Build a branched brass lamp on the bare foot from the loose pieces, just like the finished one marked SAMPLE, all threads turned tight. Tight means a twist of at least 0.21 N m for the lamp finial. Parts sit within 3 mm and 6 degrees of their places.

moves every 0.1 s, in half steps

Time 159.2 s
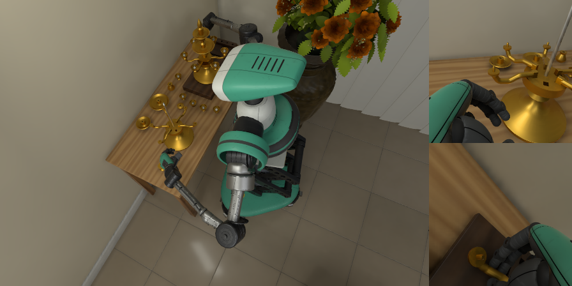C563 R464815598532594509416524548009t515533625i523558626m507557626r490540566l478539559e525744523 L428797385530573562588504453024t514473624i524434625m507434625r490460566l478460560e495763284

Rt502519494i499492497m499495496r500500497l501500497
Rt502522492i498489496m499491495
R500496500r500500497
R498492499i498489496r500500497l501500498
R498484499l500500498
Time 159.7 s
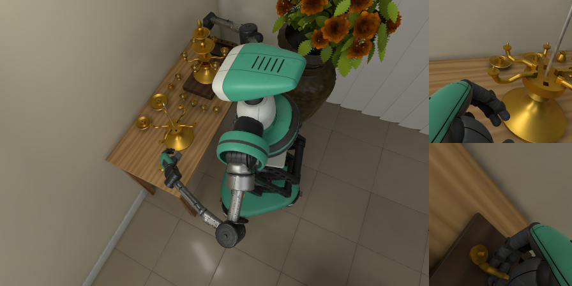C563 R465815598532594509416524548006t515536624i524557626m507557625r490540562l479539556e525744524 L428797385530573562588504452024t514473624i524434625m507434625r490460566l478460560e495763284

R498480499r500500497l500500498
R498474499r500500497l500500498
R500470500
R496460499498500499500r500501498l500501498
R490450497496496501500
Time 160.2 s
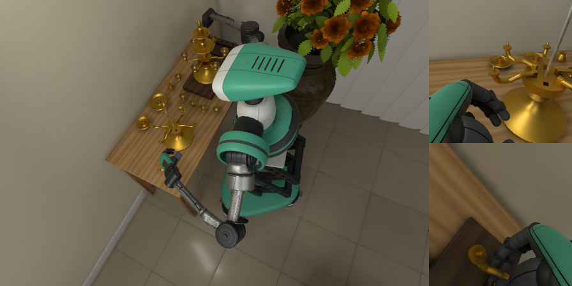C563 R464807598532594508415524548005t515536624i524557626m507557625r490540558l479540553e527742524 L428797385530573562588504453024t514473624i524434625m507434625r490460566l478460560e495763284

R481436492492494500500
R474422488490492499500t502519493r499501499l500501499e477470501
R467410477490488499500
R464400468489486501500
R463398457489486503500r500501499l500501499
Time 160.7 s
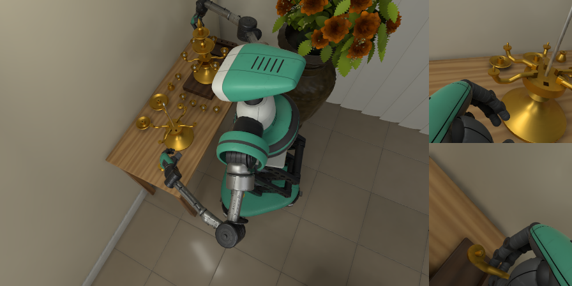C563 R456787592531595503411527537005t515537624i524557626m507557625r490541557l478541552e523736525 L428797385530573562588504453024t514473624i524434625m507434625r490460566l478460560e495763284

R460402448489486503500
R462406440489486503500
R460410433490484505500
R463412430490484505500
R467414425490484505500
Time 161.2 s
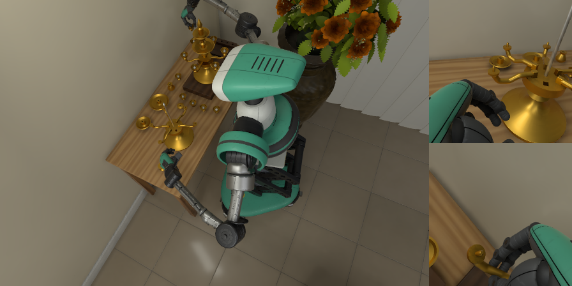C563 R447764576527596499406526523005t515537624i524557626m507557625r490542556l478542551e522730525 L428797385530573562588504452024t514473624i524434625m507434625r490460566l478460560e495763284

R468418421490482505500
R472422416492482506500
R473426410492480506500
R478430407490480505500e500482500
R481436404490480505500
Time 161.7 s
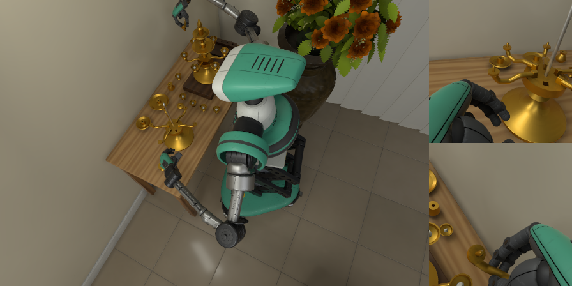C563 R440746554522597497403523505005t515537624i524557626m507557625r490542556l478542551e522727525 L428797385530573562588504452024t514473624i524434625m507434625r490460566l478460560e495763284

R485440401492480506500
R486446395494480505500
R489450394494480505500
R490454390494480505500
R494458389496480505500
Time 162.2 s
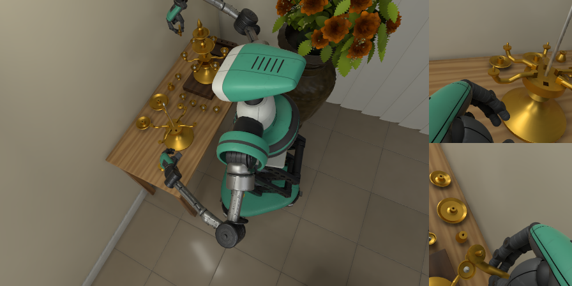C563 R437733528519598497403518487005t515537624i524557626m507557625r490542556l478542551e521725525 L428797385530573562588504452024t514473624i524434625m507434625r490460566l478460560e495763284

R498462386498482506500
R500466385499484504500
R503470384501484504500t503518494m499491496r500501499e489492496
R504474384503484505500e487490496
R507476383505484506500
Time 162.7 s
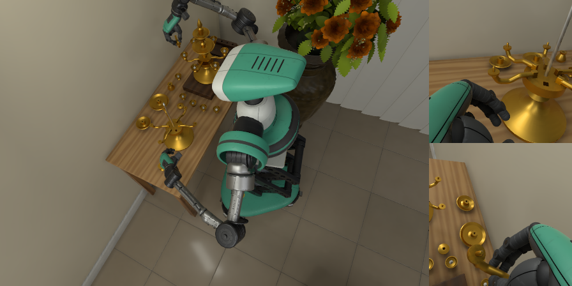C563 R438725499514599501405514473005t515537624i524557626m506556625r490543556l478542551e518723524 L428797385530573562588504452024t514473624i524434625m507434625r490460566l478460560e495763284

R509480383505484506500
R509484381506486506500
R511488382508486507500
R514490381510486507500
R514494381510486507500e454482479
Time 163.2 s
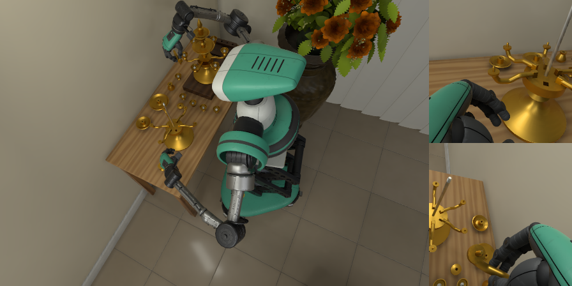C563 R440722470508599510408512462005t515537624i524557626m506556625r490543556l478542551e509722521 L428797385530573562588504452024t514473624i524434625m507434625r490460566l478460560e495763284

R514502381510488507500
R513506383510490507500
R513514383512490508500
R513520385512490508500
R511528384510490507500
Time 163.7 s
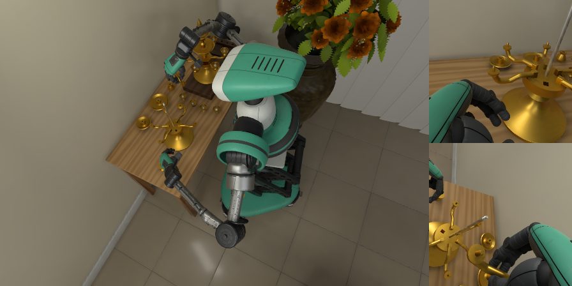C563 R443726441500598521411510455005t515537624i524557626m506556625r490543556l478542551e494717512 L428797385530573562588504452024t514473624i524434625m507434625r490460566l478460560e495763284

R510536388511490505500e437478441
R506548393511492505500
R502560400510494503500
R496574413504496499500
R488588429501498496500
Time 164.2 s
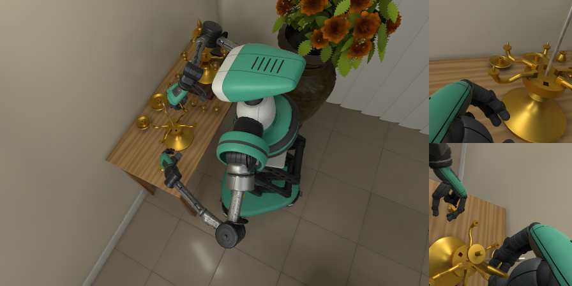C563 R443741416497596529414512451005t515537624i524557626m506556625r490543556l478542551e479715496 L428797385530573562588504452024t514473624i524434625m507434625r490460566l478460560e495763284

R479598447500500494500
R471604464497502491500
R465608479493504487500e489552488
R461608490491506487500e495554496
R461604496491506487500e499554497
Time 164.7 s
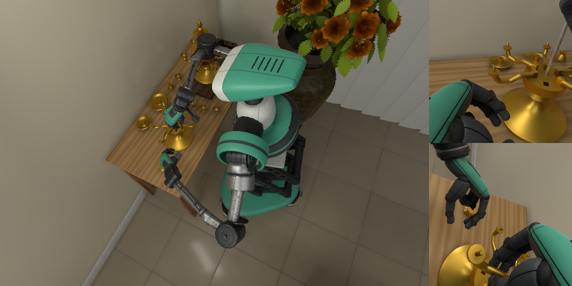C563 R436767408507596526414519453005t515537624i524557626m506556625r490543556l478542551e474726489 L428797385530573562588504453024t514473624i524434625m507434625r490460566l478460560e495763284

R464598501491506487500e501554498
R467580505491506489500
R475566505492506491500
R484544504495506494500
R493520502
